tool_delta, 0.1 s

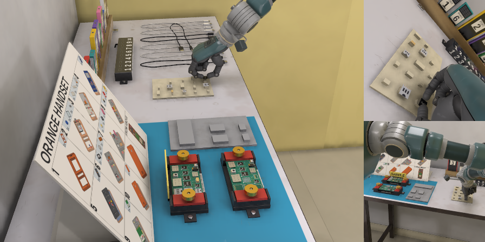R 56 598 1176, -2 99 17, -100 -1 -3, 2, tips 18 33 106, 18 57 108, 7 43 70, -10 41 63, -21 39 56. Base. Camera 616, -1 54 84, 100 2 0

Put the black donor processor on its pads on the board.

R499500494500500500498t500502499i500499500m500500500r500500500l500500500 B500500500
